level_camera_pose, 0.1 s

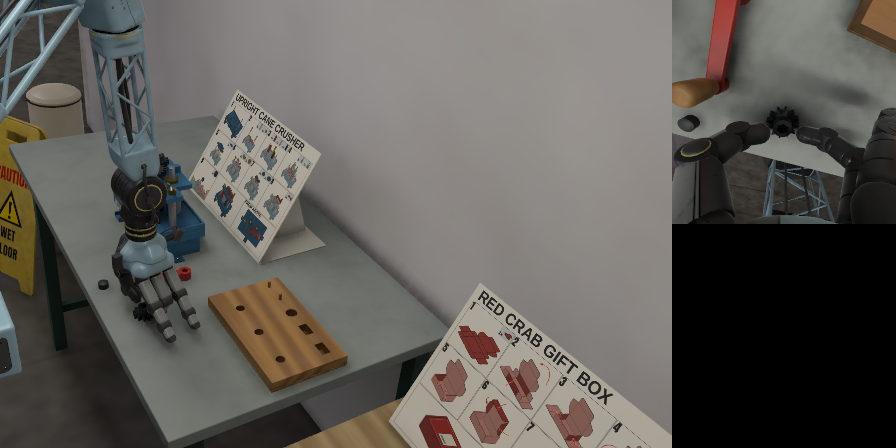R -304 947 1170, 0 100 0, 76 0 -65, 31, tips 0 -29 158, 30 122 159, 0 26 159, -30 124 158. Base. Camera 973, 5 52 85, 100 -10 0
R424737543500600500576500435031t500500500i500500500m500500500r500500500 B500500500

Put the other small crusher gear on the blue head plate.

R424739543501600500565500424032i500503497m500501500r500501499
